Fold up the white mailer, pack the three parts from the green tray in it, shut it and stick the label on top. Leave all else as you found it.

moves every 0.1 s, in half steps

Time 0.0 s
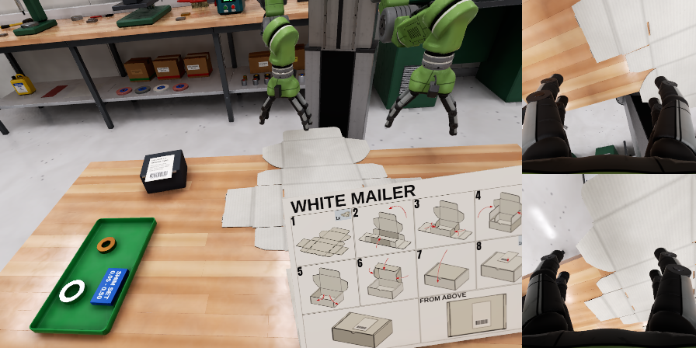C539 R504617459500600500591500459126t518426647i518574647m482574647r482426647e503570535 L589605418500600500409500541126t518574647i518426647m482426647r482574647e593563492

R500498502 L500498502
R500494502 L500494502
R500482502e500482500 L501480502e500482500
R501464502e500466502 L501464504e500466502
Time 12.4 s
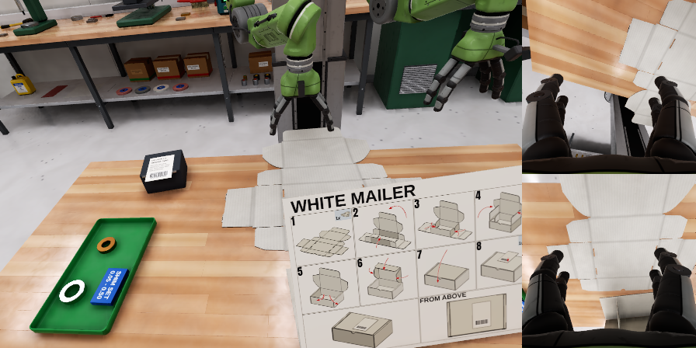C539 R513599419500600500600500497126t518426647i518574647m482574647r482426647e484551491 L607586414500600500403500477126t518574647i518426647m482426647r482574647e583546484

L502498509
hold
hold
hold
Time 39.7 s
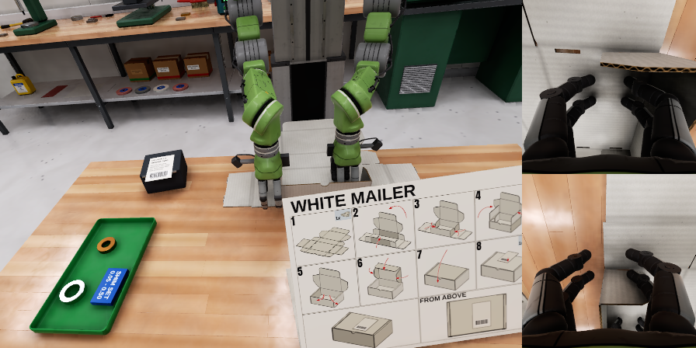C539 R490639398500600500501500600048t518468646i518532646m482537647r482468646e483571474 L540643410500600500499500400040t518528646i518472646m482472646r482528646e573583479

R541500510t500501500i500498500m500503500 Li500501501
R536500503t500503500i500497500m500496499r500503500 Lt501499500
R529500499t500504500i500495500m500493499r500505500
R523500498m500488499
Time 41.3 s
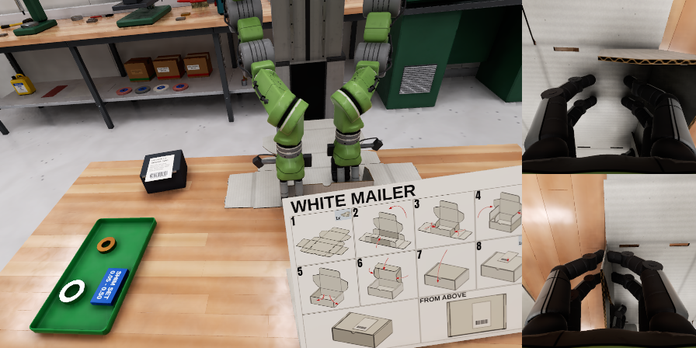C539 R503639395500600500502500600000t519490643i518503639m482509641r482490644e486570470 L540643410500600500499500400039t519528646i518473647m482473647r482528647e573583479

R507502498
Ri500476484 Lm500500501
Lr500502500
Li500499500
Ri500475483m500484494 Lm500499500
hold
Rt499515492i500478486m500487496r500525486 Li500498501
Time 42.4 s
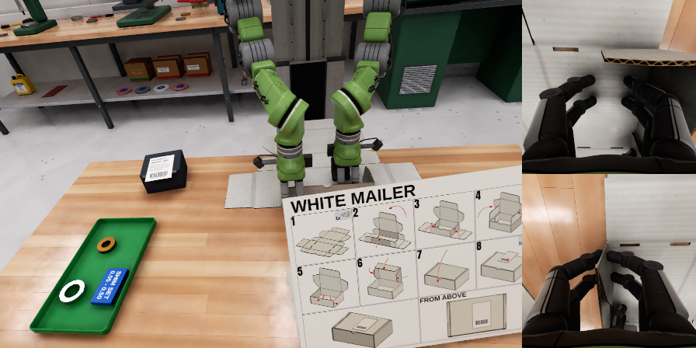C539 R503639395500600500502500600001t519487644i518504640m482509641r482487645e486570470 L540643409500600500499500400039t519528646i518472646m482473646r482528646e573583479

Rt500499499i500503500m500503500r500499499
R502500500t500496500i500506501m500505501r500496500 Li500499502
Rt500486502i500518505m500516504r500486502 Li500499502
Rt500477503i500525506m500527505r500477502 Lr500502501
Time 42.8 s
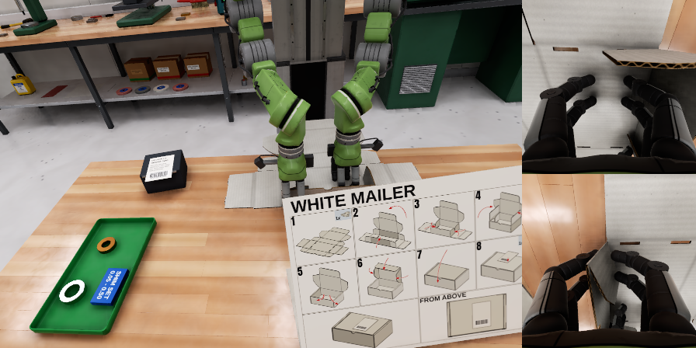C539 R504639395500600500501500600020t519478645i518515643m482519644r482479645e487570469 L540643409500600500499500400039t519528646i518472646m482473646r482528646e573583479

Rt500476502i500528505m500535503r500475501
Rt500482501i500524502m500536499r500480500 Lm500497501r500502501
Ri500516501m500514500r500489500
Rm500501500
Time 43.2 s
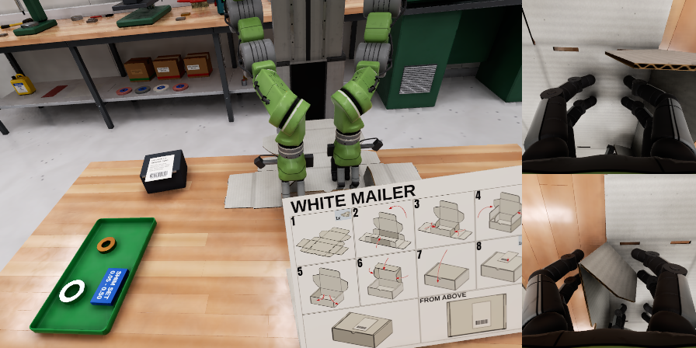C539 R504639395500600500501500600069t519456646i518541647m482553646r482456646e487570470 L540643409500600500499500400039t519528646i518472647m482473646r482528647e572583479

Ri500504500m500493501
Rm500493501
Rm500494500
Rm500495500 Lm500496501
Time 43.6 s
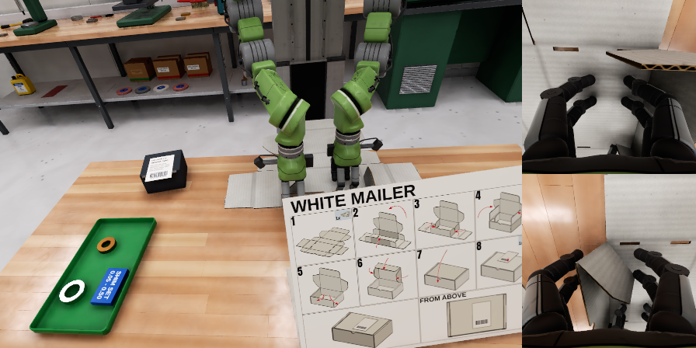C539 R504639395500600500501500600072t519456646i518544646m482545647r482456646e487570470 L540643409500600500499500400039t519528646i518472647m482473646r482528647e572583479

hold
R500498500 Li500498502m500496502
R500472498
R501438496m500500501
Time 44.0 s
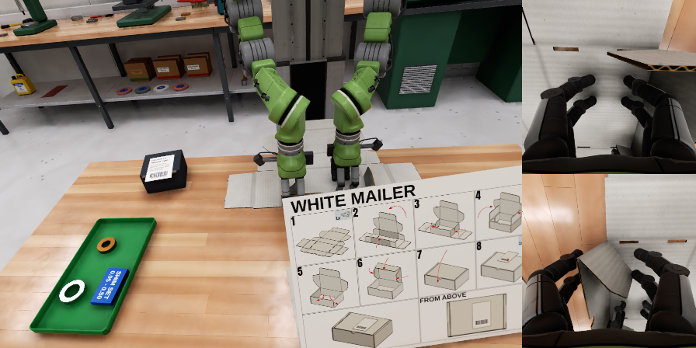C539 R504637395500600500501500600072t519456646i518544646m482544646r482456646e487570470 L540643409500600500499500400039t519528646i518472647m482473647r482528647e572583479

R501418494m500501500
R499420496m500502500
R499444496 Lm500495501
R500478498m500500499 Li500498501
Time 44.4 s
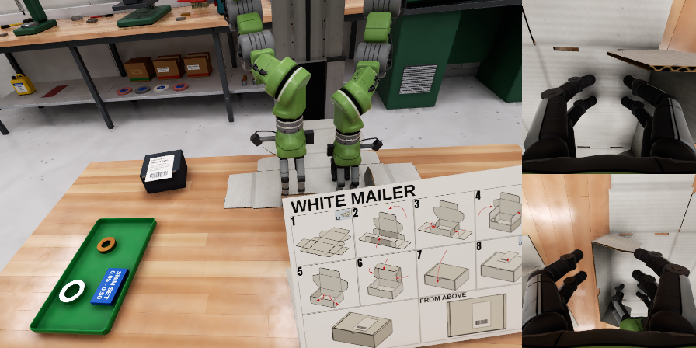C539 R504621394500600500501500600072t519456646i518544646m482545647r482456646e487565469 L540643409500600500499500400039t519528646i518472647m482473647r482528647e572583479

Rm500499500
hold
Li500498501
Rt499501500i500499500r500501500
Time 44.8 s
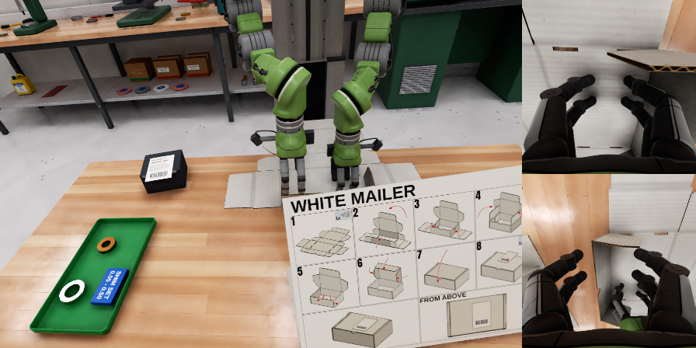C539 R504621394500600500501500600072t519456646i518544646m482544647r482456646e487564468 L540643409500600500499500400040t519528646i518472647m482472647r482528647e572583479

R488500522t499506500i500494500m500494500r500506500 L502488509
R468500554t500512500i500488500m500488500r500512500 L503444511
R456498578t500512500i500488500m500488500r500512500 L506408510i500500501m500499500r500500499
R451498587t500512500i500488500m500488500r500512500 L512400517i500502499m500502499r500498499
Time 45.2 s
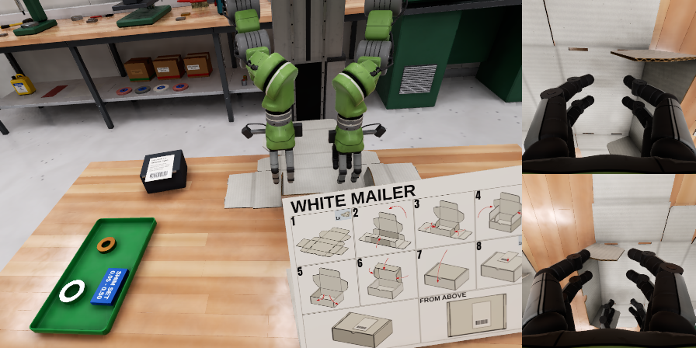C539 R498621402500600500502500600053t518466647i518535647m482535647r482465646e484566479 L541634410500600499499499400041t519528646i518470648m482468648r482529647e573582480

R453498587t500512500i500488500m500488500r500512500 L531420526t500494500i500508499m500508499r500492499
R454500583t500512500i500488500m500488500r500512500 L551446534t500489500i500513499m500514499r500488500
R453502581t500511500i500488500m500488500r500511500 L573472539i500506499
R453502579t500504499i500494499m500494499r500505499 L590490545t500495500i500506500m500506500r500495500
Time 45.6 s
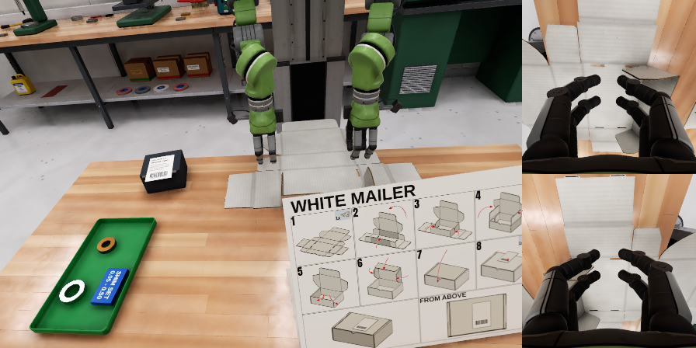C539 R487621423500600499501501600022t518481647i518520647m482520647r482479646e480566497 L553621418500600499499499400022t519518646i518480647m482481647r482518647e577579487

R466500560t500513495i500481493m500480493r500519493 L596500551m500501500
R486500532t500502500i500498500m500497500r500503500 L598502553t500495498i500510497m500508497r500492497
Rt500507498i500490497m500489497r500510497 L572502541t500499500i500502500m500502500r500499500
Rt500513495i500482492m500482492r500517493 L534500521t500496499i500506498m500506498r500494498
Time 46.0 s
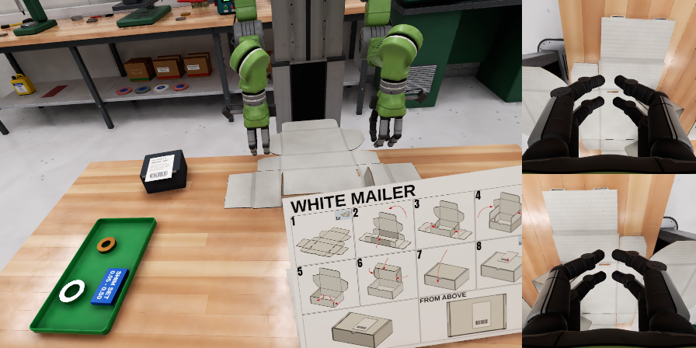C539 R484621429500600500501500600006t518488644i518510644m482510644r482489644e480565505 L570621427499600499499499400013t519515646i518486646m482485646r482514645e580578501

Rt500497502i500505502m500505502r500496503 Lt500493498i500509497m500510497r500490497
Ri500510504r500491504 Lt500501501i500498501m500498501r500502501
hold
Rt500496501 B495499500
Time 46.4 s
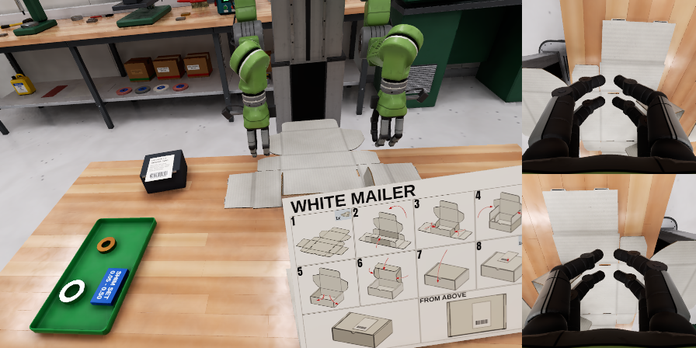C539 R484621428500600500501500600015t518484647i518515646m482515646r482485646e480565505 L571621427500600499499499400013t519515646i518486646m482485646r482514646e580578502

R500500502 B482498500
B468496499
B462495499
B467496499
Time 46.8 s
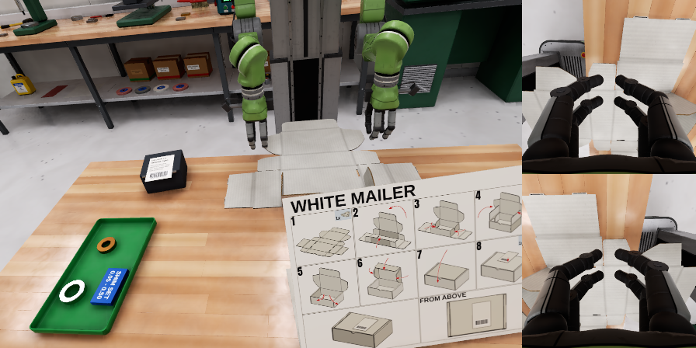C539 R482621439500600501502499600017t518483647i518516646m482516647r482484646e479565517 L569621438500600500499500400016t519516647i518484647m482483647r482516646e579578513

B480498500
hold
hold
hold
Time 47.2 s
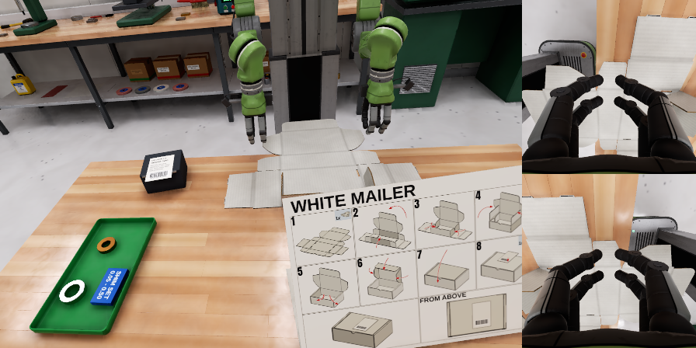C539 R482621444500600500502500600017t518483647i518516646m482516647r482484646e478565521 L569621443500600499499499400016t519516647i518484647m482483647r482516646e578578517

L501502494
hold
hold
hold
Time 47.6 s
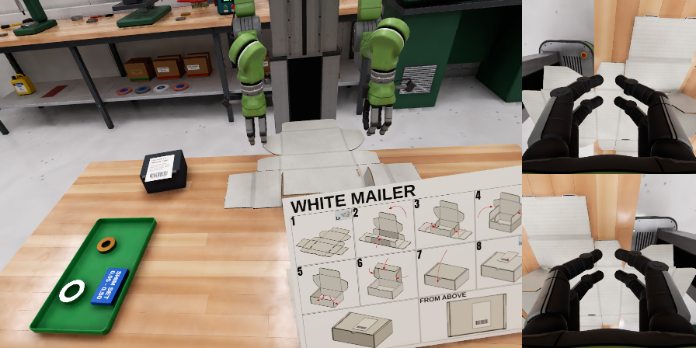C539 R482621445500600500502500600017t518483647i518516646m482516647r482484646e478565521 L569621444500600499499499400016t519516647i518484647m482483647r482516646e579578518

hold
hold
hold
R500494498e500494500 L500494498e500494500
